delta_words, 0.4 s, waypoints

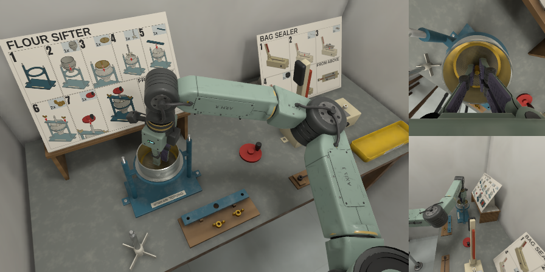R -98 602 433, -11 99 4, 37 0 93, 10. Base. Camera 756, 3 76 65, 100 -4 0

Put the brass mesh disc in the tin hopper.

R down 15 close 10 B500500500
